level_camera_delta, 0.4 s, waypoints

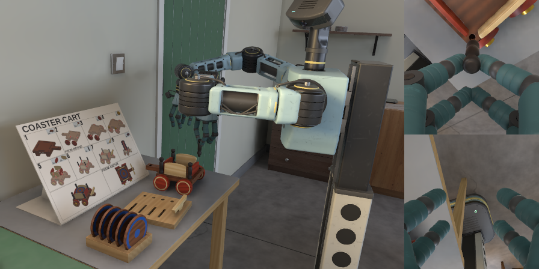R -70 375 1419, -1 100 1, 56 0 83, 47, tips 19 -32 131, 19 32 131, -19 31 131, -19 -31 131. L 30 373 1174, 0 100 -1, -46 1 89, 5, tips 19 11 130, 19 -11 131, -19 -5 128, -19 5 128. Base. Camera 533, 2 28 96, 100 -5 0

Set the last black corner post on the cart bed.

R500500500500500500499i500500500m500500500r500500500 L501534500501500501495t500480490i500532480m500523485r500477485 B500500500
